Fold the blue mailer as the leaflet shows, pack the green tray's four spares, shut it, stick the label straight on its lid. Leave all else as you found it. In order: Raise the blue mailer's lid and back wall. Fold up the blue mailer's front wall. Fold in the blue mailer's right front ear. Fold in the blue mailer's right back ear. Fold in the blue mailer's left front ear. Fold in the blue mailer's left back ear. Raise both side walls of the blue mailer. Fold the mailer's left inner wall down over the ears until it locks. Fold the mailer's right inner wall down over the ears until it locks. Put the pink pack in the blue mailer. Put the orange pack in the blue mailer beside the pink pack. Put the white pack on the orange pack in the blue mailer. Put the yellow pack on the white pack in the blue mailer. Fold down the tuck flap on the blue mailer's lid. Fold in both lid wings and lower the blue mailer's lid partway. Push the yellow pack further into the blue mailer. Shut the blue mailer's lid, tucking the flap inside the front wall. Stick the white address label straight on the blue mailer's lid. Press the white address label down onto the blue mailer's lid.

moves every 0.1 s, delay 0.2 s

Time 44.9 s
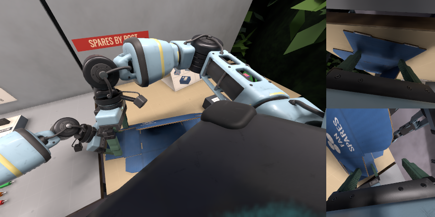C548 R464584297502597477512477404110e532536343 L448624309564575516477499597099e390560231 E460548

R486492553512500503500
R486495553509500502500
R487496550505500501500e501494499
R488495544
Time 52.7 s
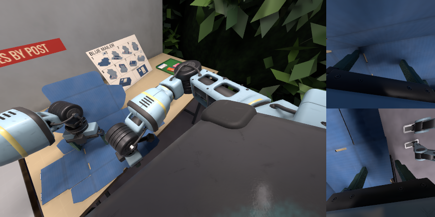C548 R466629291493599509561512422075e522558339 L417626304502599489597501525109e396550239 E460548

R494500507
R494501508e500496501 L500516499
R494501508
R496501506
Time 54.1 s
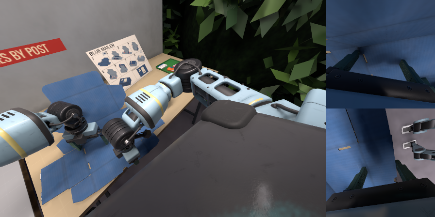C548 R464628294496600506562507422076e522556340 L417626304503599490597500525109e395551239 E460548

R494494507492501495500
R493493508492500494500
R493492508492501494500
R492493507493501495500
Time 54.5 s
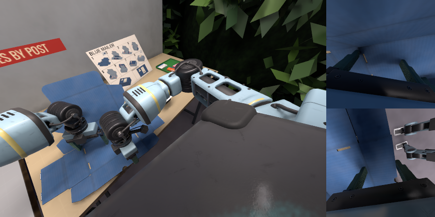C548 R464626294505600494562492422077e523556340 L417626304503599490597500526109e395551239 E460548

R492495507494501497500
R493497507496501498500
R493499506500501501500
R494501505504501504500
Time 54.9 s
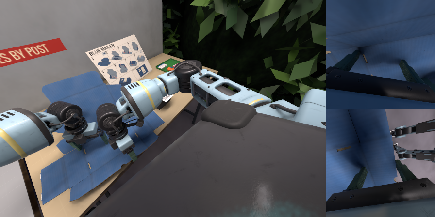C548 R463624295515597483561477424077e522557340 L416626304503599490597500526109e395551239 E460548

R495503504507502506500
R495504504508502507500
R495505503509501508500
R496505503508501509500
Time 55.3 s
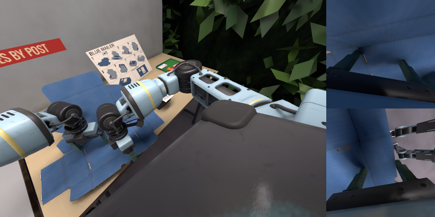C548 R463625295512598487562483423077e522557340 L416626304503599490597500526109e395551239 E460548

R498501500505501511500
R501497497501502514500
R503496496498501516500
R503498497496500517500e532504508
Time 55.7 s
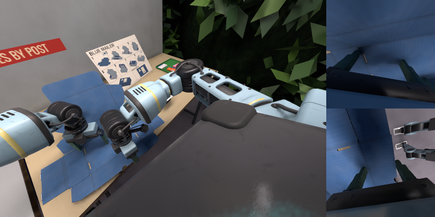C548 R464626294501600496563496422075e524556341 L417626304503599490597500526109e395551239 E460548

R499501499495499517500
R497504502496499514500
R496504504497499508500
R495500506499500504500
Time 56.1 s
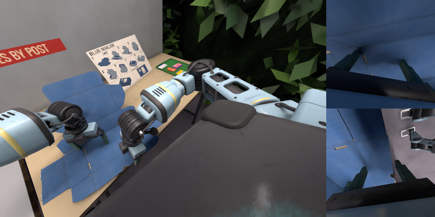C548 R464625293476597492562508422075e537558344 L417627304503599490597500526109e395551239 E460548

R495496505502500503500
R497493504505500504500
R496488505507500506500
R495484507508501507500
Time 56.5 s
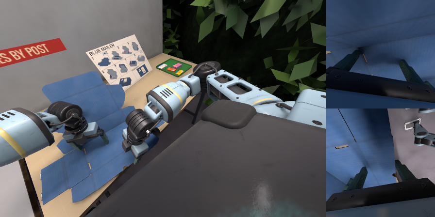C548 R463625294468594490562513422075e541560344 L417627304503599490597500526109e395551239 E460548

R493482509506501505500
R491482512
R488482516e498484502
R485483520
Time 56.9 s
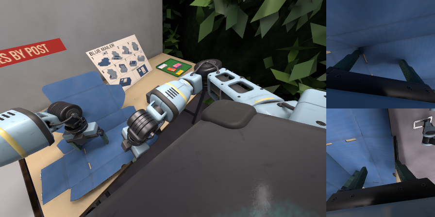C548 R462619295461592499560525424076e541558345 L417627304503599490597500526109e395551239 E460548

R482485524
R481489527
R481493527
R482498526
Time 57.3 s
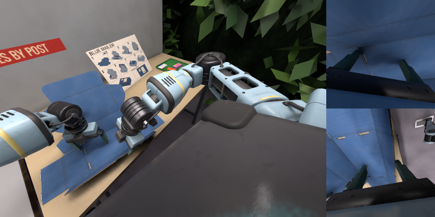C548 R458611301461592499560525424076e541552345 L417626304503599490597500526109e395551239 E460548

R482503526
R483509525
R485514521e493503498
R487516518
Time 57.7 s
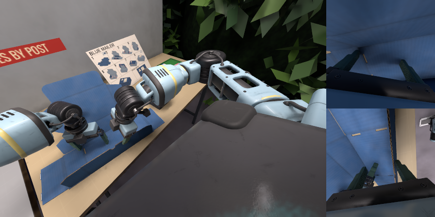C548 R451609310460592499560525424075e540551345 L417626304503599490597500526109e395551239 E460548

R490516514
R492516511501500500500
R495514508
R496513506
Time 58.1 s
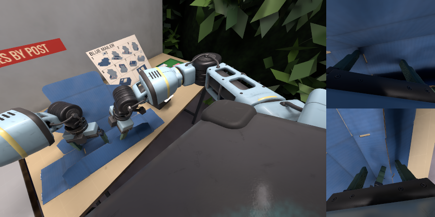C548 R446615317460592499560525424075e538553345 L417627304503599490597500526109e395551239 E460548

R498510505
R500506503
R504497498
R508489492
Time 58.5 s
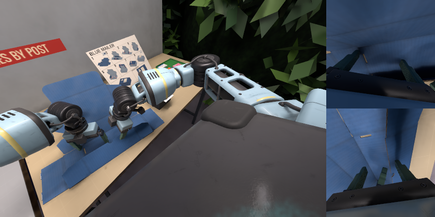C548 R445616318461592499560524424075e537554345 L417627304503599490597500526109e395551239 E460548

R511485487
R514484483
R515486481
R517489480501498499500e504490501
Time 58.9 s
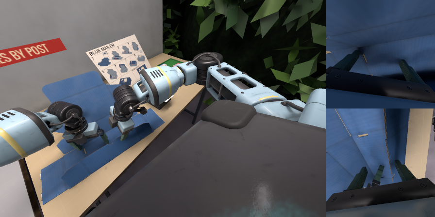C548 R449611313461592500560526424075e540551345 L417626304503599490597500526109e395551239 E460548

R525489483506486495500e504483501
R533487488511473492500e509479502
R537490488510465493500e517483502
R538495486507462494500e521488502
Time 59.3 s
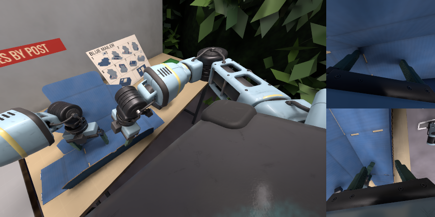C548 R457606305463593501567527431075e541547346 L417627304503599490597500526109e395551239 E460548

R538498485504461495500
R535500485503464495500
R521500491501477497500
R507501498
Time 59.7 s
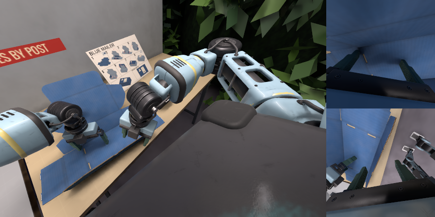C548 R475602297473596493596526485075e552541346 L417626304503599490597500526109e395550239 E460548

hold
hold
hold
hold
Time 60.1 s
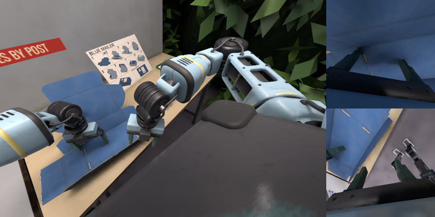C548 R479602296476597490597524498075e553541346 L417626304503599490597500526109e395550239 E460548

R498502502
hold
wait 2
R506508510499487504460
R514515517497474507460 L500515498
